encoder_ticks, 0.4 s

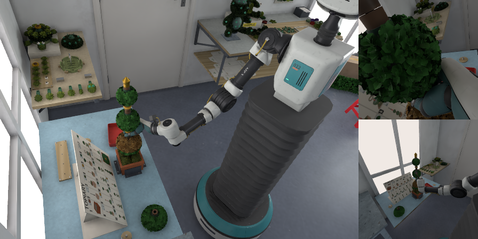R joints 26 8 48 -63 -53 161, 601 -442 264, 80 -29 -53, -34 -94 0, 0, tips 16 39 123, 16 57 124, 6 44 71, -10 40 64, -21 40 58. Torso joints 454. Base. Camera 1036 241 1197, -53 -46 -71, -73 68 11
2338,2140,2594,1332,1447,3882,0,16,39,123,16,57,124,6,44,71,-10,40,64,-21,40,58,454,0,0,2048

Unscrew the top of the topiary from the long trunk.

2311,2158,2635,1363,1512,3831,0,20,74,103,23,25,106,6,46,66,-10,40,59,-20,40,54,454,0,0,2048
